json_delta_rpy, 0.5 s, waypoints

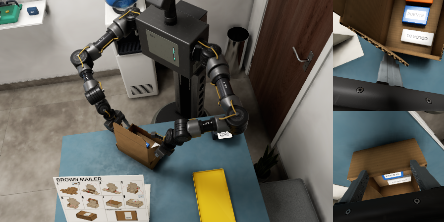R 547 9 89, -3 44 -90, -100 -9 -1, 79. L 559 277 145, 30 -37 -88, -95 -7 -29, 0. Base. Camera 938 749 1489, -39 -37 -84, -61 79 -7

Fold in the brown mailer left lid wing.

{"right": {"position": {"x": -0.9, "y": -0.5, "z": -17.0}, "rotation": {"roll": -1.5, "pitch": 0.0, "yaw": -0.6}}, "left": {"position": {"x": 14.5, "y": -61.1, "z": 0.5}, "rotation": {"roll": 5.6, "pitch": -14.8, "yaw": 1.2}}}
